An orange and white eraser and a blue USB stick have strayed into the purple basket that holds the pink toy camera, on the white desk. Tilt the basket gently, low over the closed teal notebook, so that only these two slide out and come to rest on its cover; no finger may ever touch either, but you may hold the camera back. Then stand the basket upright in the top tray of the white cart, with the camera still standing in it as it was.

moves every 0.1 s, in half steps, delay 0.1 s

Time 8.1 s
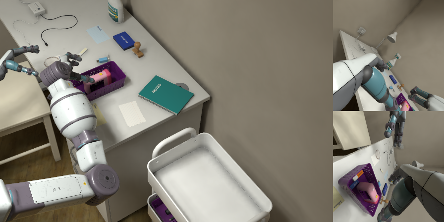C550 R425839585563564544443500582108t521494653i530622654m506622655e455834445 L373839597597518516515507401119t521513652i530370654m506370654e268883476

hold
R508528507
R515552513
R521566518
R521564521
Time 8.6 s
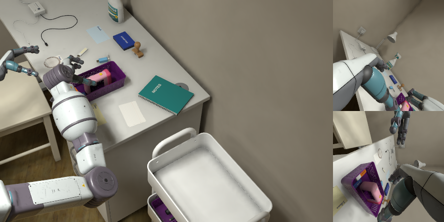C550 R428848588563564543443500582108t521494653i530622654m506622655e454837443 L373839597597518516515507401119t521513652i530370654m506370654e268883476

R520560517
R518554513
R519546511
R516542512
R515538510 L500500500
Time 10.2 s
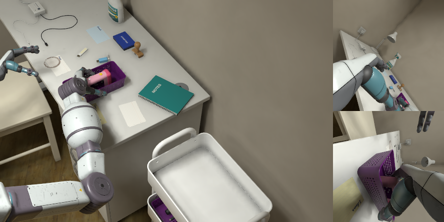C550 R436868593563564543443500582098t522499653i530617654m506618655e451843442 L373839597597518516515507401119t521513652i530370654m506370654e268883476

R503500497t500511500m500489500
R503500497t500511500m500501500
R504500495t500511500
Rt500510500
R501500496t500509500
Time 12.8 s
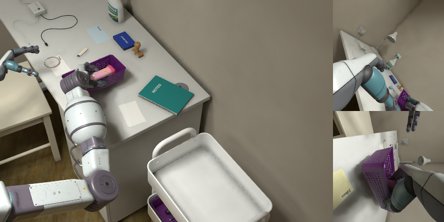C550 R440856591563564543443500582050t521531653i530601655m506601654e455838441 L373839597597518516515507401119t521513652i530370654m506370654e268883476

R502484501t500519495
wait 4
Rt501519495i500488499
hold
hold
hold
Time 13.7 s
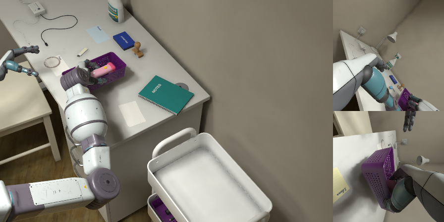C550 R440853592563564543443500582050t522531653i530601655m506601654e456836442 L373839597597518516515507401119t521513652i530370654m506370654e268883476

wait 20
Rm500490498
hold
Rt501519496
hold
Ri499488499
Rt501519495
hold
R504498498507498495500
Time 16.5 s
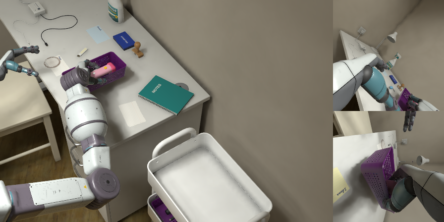C550 R440853592563564543443500582050t522530653i530601655m506601654e456836442 L373839597597518516515507401119t521513652i530370654m506370654e268883476

R510496498515496492500
R518496497523492488500
R524494497530490484500
R527494497530488481500
R527492497528484479500
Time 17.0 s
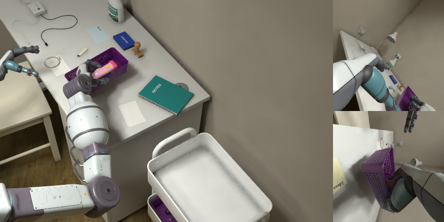C550 R445852592566549557438492578050t522530653i530601655m506601654e457842432 L373839597597518516515507401119t521513652i530370654m506370654e268883476

R533486499524478478500e528490455
R537488497517474480500i500488499e548458462
R537484500510468482500t500519495
R534484500502466483500
R538480501497468482500
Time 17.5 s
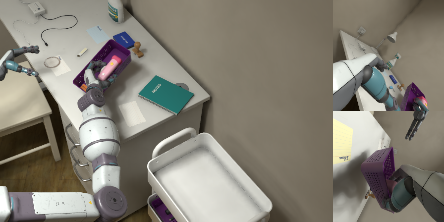C550 R453848593557527578421493560050t522530653i530601655m506601654e470828424 L373839597597518516515507401119t521513652i530370654m506370654e268883476

R543480503496470483500
R548482502493470483500
R556480503494472482500
R564476505494474479500
R569476506493474478500
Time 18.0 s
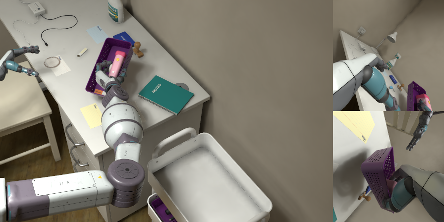C550 R462844594540521589408508539050t522530653i530601655m506601654e481797427 L373839597597518516515507401119t521513652i530370654m506370654e269883476

R576472507492474475500
R581474507494476474500
R580474508494476474500
R582476510494478471500
R582478512496480470500e478476541
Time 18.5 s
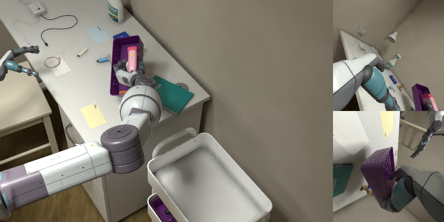C550 R481838595522518596406530516050t523531653i530601655m506601654e480768439 L373839597597518516515507401119t521513652i530370654m506370654e269883476

R579482515498484469500m500490498e480500538
R577488521498488469500e479520540
R573494526501494469500t499519495
R566502528503498469500
R555510534506504468500
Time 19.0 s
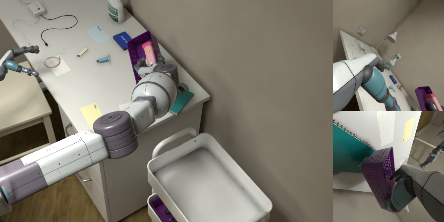C550 R502834600513516598417556502050t522531653i530601655m506601654e474769450 L373839597597518516515507401119t521513652i530370654m506370654e268883476

R547516538509508471500
R538520535511512472500
R537518534509512474500
R532516533510512477500
R527514533510512477500
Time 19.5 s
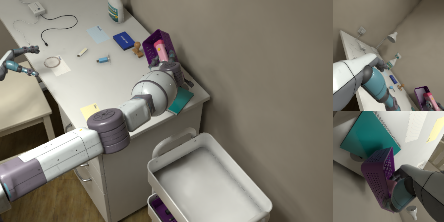C550 R514837609520505598435575510050t522531653i530601655m506601654e467778460 L373839597597518516515507401119t521513652i530370654m506370654e268883476

R522510530510512479500
R517506523509510481500
R511504515509510481500e498524499
R505504510509510481500
R502502504507508482500
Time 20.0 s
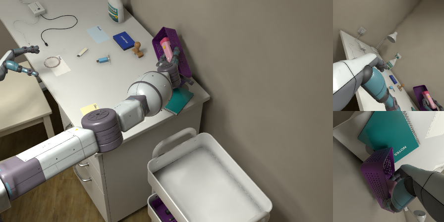C550 R520839616528493596451585520050t522531653i530601655m506601654e462786465 L373839597597518516515507401119t521513652i530370654m506370654e268883476

R497500503507508482500
R496502502507508482500
R494502500507506482500
R494498500507506482500
R490498499507508482500
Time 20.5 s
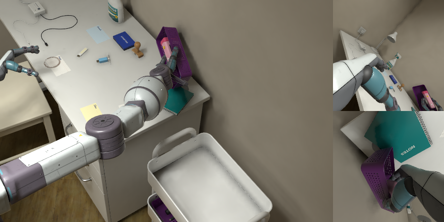C550 R520840616532481593469591529050t522531653i530601655m505601654e465789460 L373839597597518516515507401119t521513652i530370654m506370654e268883476

R489496498507508482500
R488496495507506482500
R487498497506506484500m501490497
R485500495506508484500
R487498497507508482500
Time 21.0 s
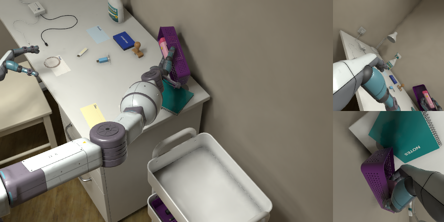C550 R518839616534472590484592535050t522531653i530601655m506601654e467792457 L373839597597518516515507401119t521513652i530370654m506370654e268883476

R487500497507506482500
R487502497506504484500t501518495
R491500498505504488500
hold
hold
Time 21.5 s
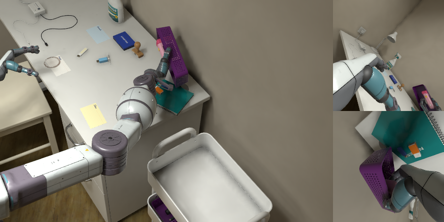C550 R515839615534462586499592540050t521531652i530601655m506601653e467800454 L373839597597518516515507401119t521513652i530370654m506370654e268883476

Ri499488499
hold
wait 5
Rt502518496
hold
hold
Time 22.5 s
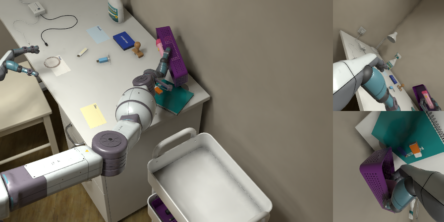C550 R515839615534462586499592540050t521531652i530601655m506601653e467800454 L373839597597518516515507401119t521513652i530370654m506370654e268883476

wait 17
Rt501519495
hold
hold
hold
hold
hold
R494488498501502496500
R491476495
R491464495499498504500
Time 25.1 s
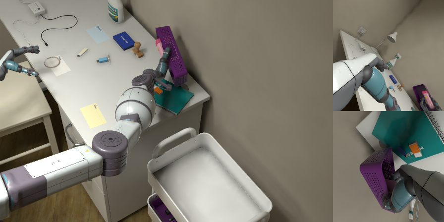C550 R514838615534462586501591540050t522531653i530601655m506601653e467800454 L373839597597518516515507401119t521513652i530370654m506370654e268883476

R497458495495494515500
R498458496493490523500
R500462497491488529500i500488499
R501466498489488531500t500518496
R504466495489490531500
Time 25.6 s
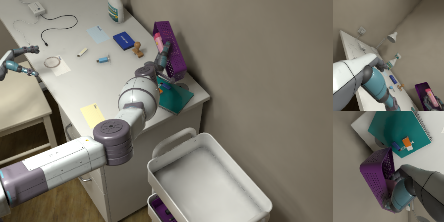C550 R513829614534472590482592535050t522531653i530601655m506601653e471783452 L373839597597518516515507401119t521513652i530370654m506370654e268883476

R503472487491494535500
R505476478493498536500
R508482470497504534500t501519495
R507486464500508534500
R507492458501512535500
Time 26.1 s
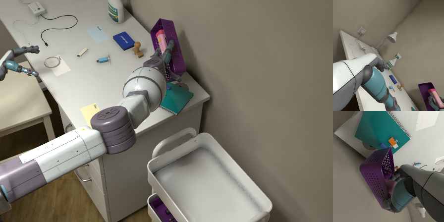C550 R515824608539489591454584530050t522531653i530601655m506601653e473766451 L373839597597518516515507401119t521513652i530370654m506370654e268883476

R507492456504514535500
R505494454504516535500
R508496451504516532500
R508498451505518531500
R506500450505520531500
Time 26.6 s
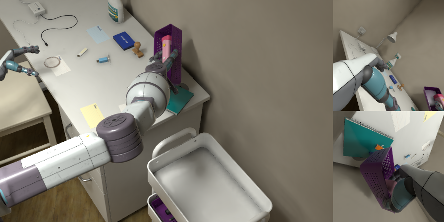C550 R517824596553501585435565540050t522531653i530601655m506601653e478760440 L373839597597518516515507401119t521513652i530370654m506370654e268883476

R508502448505520531500
R508498448505520531500
R506502447505522531500
R508502448505524531500
R509504447505524528500
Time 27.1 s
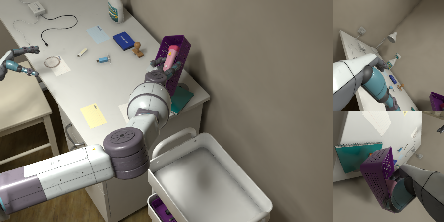C550 R520825580568517571430541558050t522531653i530601655m506601653e485760424 L373839597597518516515507401119t521513652i530370654m506370654e268883476

R509504447505524528500
R510502445505524528500
R511502444506524526500
R513500442508526525500e515542436
R513504440508528525500e513542440
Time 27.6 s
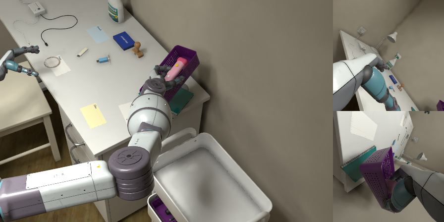C550 R523827567576531557436523573050t522531653i530601655m506601653e488763412 L373839597597518516515507401119t521513652i530370654m506370654e268883476

R515502439506528524500e510542440
R515500439507528522500i499488499e507538443
R517504438507530522500
R518498439507532519500
R518502436507532519500
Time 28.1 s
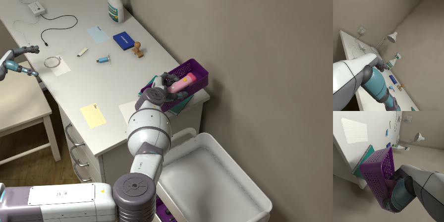C550 R528829548581547535458505590050t522531653i530601655m506601653e490774394 L373839597597518516515507401119t521513652i530370654m506370654e268883476

R519500435507532517500
R522500432505534515500
R523500433507536514500e499518462
R525498434506536511500
R525500434505536510500
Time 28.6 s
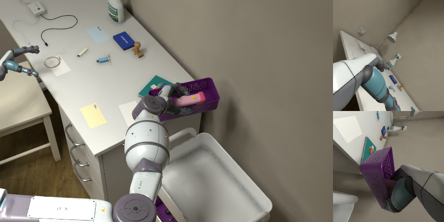C550 R533829531581556515484496599050t522531653i530601655m506601653e490780385 L373839597597518516515507401119t521513652i530370654m506370654e268883476

R525498432503536508500
R528496431503536505500e498504477
R526498433502538504500e499500483
R528498434500538503500e499502486
R529498435502538501500e498506490
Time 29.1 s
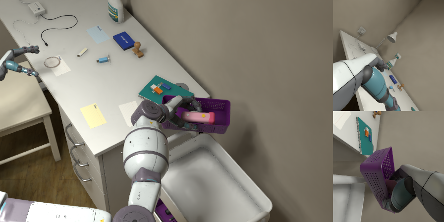C550 R540830512578562490518493598050t522530653i530601655m506601653e490782378 L373839597597518516515507401119t521513652i530370654m506370654e268883476

R531498434500538500500e499500492
R532496432500538500500
R531498434498538499500
R532496435498538499500
R533500434498538499500e500498503
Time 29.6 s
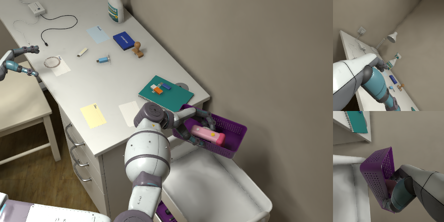C550 R549830491568563463553492584050t522531653i530601655m506601653e489784375 L373839597597518516515507401119t521513652i530370654m506370654e268883476

R535504432498538499500e500498500
R535506432498538499500e500502503
R533514431498538499500e500504503
R533520434498536499500
R531542440498530499500
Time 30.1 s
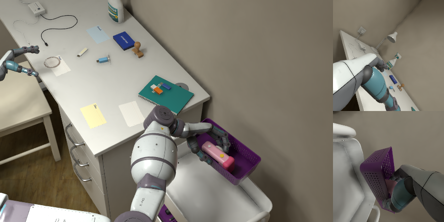C550 R557832473554562443576492564050t522530653i530601655m506601653e489784374 L373839597597518516515507401119t521513652i530370654m506370654e268883476

R526564448500524500500
R517584465
R510590482498504499500e495534503
R504590490e495532506
R502584494e493532508
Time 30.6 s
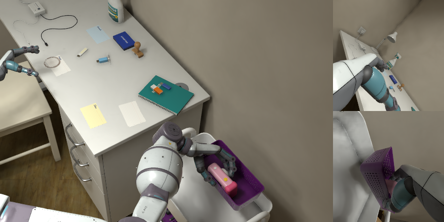C550 R562851463545562436585493552050t522531653i530601655m506601653e488792374 L373839597597518516515507401119t521513652i530370654m506370654e268883476

R501580496e493534508
R501572498e494530510
R499564502
R499554502
R498550499
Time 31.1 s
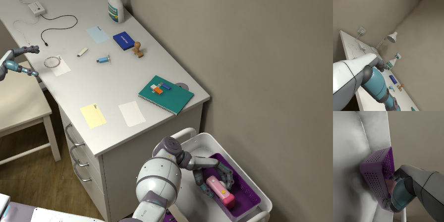C550 R562873462545562436585493552050t522531653i530601655m506601653e486802378 L373839597597518516515507401119t521513652i530370654m506370654e268883476

R500542500
R499534502
R499526502e499506507
R497514500
R500502500
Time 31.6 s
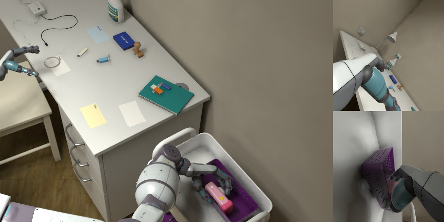C550 R562881462545562436585492552050t522531653i530601655m506601653e485805380 L373839597597518516515507401119t521513652i530370654m506370654e268883476

hold
hold
hold
hold
hold
hold
hold
hold
hold
hold
hold
hold
hold
hold
hold
hold
hold
hold
hold
Rt502519496
hold
hold
hold
Rt502519495
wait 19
Rt503519495
hold
Rm500490498
hold
hold
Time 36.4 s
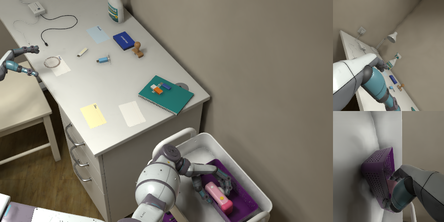C550 R562881462545562436585493552051t522530653i530601655m505601653e485805380 L373839597597518516515507401119t521513652i530370654m506370654e268883476

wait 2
Rt501510498i500493500m500494499
Rt500501500i500499500m500499500
Rt500499500i500501500m500501500
hold
Rt500499500i500501500m500501500
Ri500501500m500501500
Rt500496500i500504500m500504500
Rt500487500i500509499m500509500
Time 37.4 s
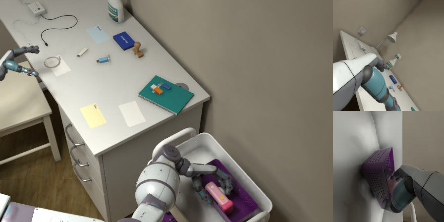C550 R562881462545562436585492552055t521528653i530604655m505603654e485805380 L373839597597518516515507401119t521513652i530370654m506370654e268883476

Rt500481500i500513499m500511500
R502500501t500481501i500513500m500511501
Rt500484500i500510500m501511501
Rt500487500i500507500m501510500
Ri500502500m500506500
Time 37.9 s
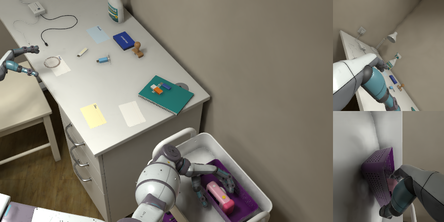C550 R562881462545562436585492552096t521504653i530621654m506620655e485805380 L373839597597518516515507401119t521513652i530370654m506370654e268883476

Rm500501500
Ri500498500
Ri500497500m500497500
Ri500497500m500497500
R502500501i500497500m500497500
Rm500497500
R502500501
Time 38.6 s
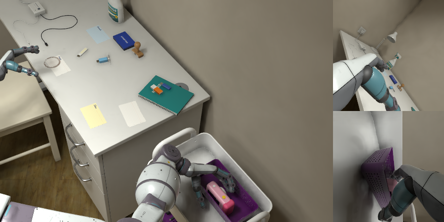C550 R562881463545562436585492552101t521498653i530618654m506619654e485806380 L373839597597518516515507401119t521513652i530370654m506370654e268883476

R503500500
hold
R502494501
R500484503
R500470500
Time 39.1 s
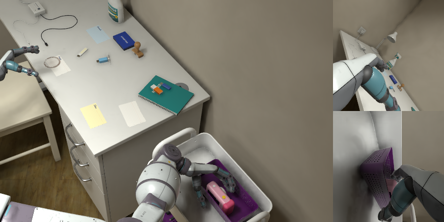C550 R563880463545562436585492552100t521498653i530618654m506618654e485805380 L373839597597518516515507401119t521513652i530370654m506370654e268883476

R498456499
R500444500
R499432502e508466488
R497424497e509460484
R491416492e507460477
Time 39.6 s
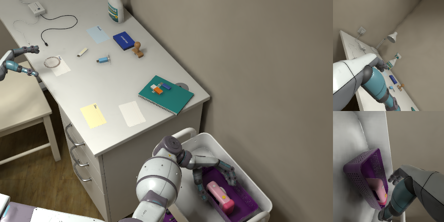C550 R563866463546562436585492553100t521498653i530618654m506618654e487800377 L373839597597518516515507401119t521513652i530370654m506370654e268883476

R477416483e503466466
R461420475e501464456
R451434465
R452446467
R466464476
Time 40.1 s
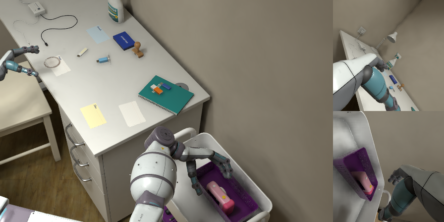C550 R554846457546562436584492553100t521498653i530618654m506618654e487791367 L373839597597518516515507401119t521513652i530370654m506370654e268883476

R484482488
hold
hold
hold
hold
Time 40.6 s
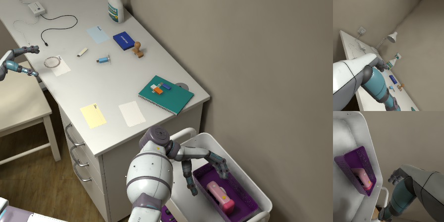C550 R551843454545562436585492553100t521498653i530618654m506618654e487789363 L373839597597518516515507401119t521513652i530370654m506370654e268883476

hold
hold
hold
hold
hold
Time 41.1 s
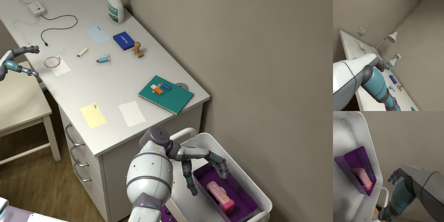C550 R551843454545562436585492552100t521498653i530618654m506618654e487789363 L373839597597518516515507401119t521513652i530370654m506370654e268883476

hold
hold
hold
hold
hold
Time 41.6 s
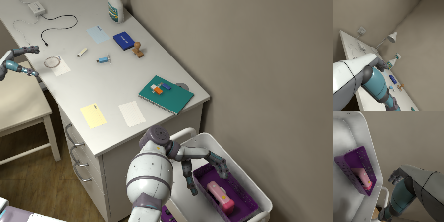C550 R551843454545562436585492552100t521498653i530618654m506618654e487789363 L373839597597518516515507401119t521513652i530370654m506370654e268883476

done
